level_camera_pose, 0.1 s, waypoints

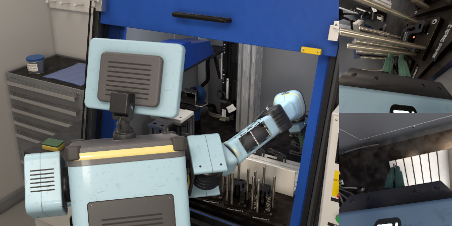R 539 968 1785, 29 94 -19, -53 0 -85, 2. L -82 1009 1727, 42 30 86, -9 95 -29, 16. Base. Camera 1083, -1 41 91, 100 2 0
R635742696529594481447500415002 L479752682542530586491595471016 B500500500

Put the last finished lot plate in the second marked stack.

R621724706522597498466506406000 L480731679542530586491595471019
